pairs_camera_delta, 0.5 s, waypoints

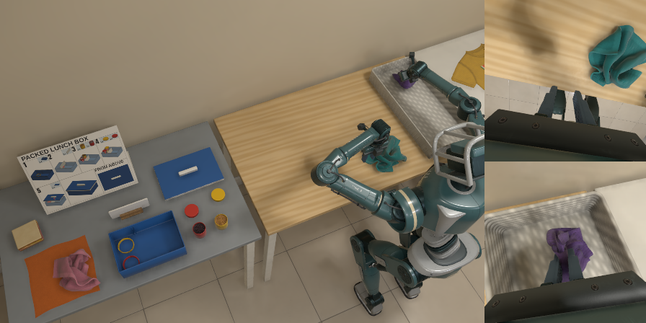R 840 -438 2292, 5 -2 100, 94 -34 -6, 12. L 541 -16 1910, 1 53 85, 92 -33 19, 32. Base. Camera 2601, -1 -53 -85

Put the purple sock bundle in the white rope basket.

R: position x=-51 y=+28 z=+3 rotation rx=-0.8 ry=-1.6 rz=-0.1 grip=+37 | L: position x=+0 y=+0 z=+0 | base forward=+0 left=+0 turn_left=+0.0
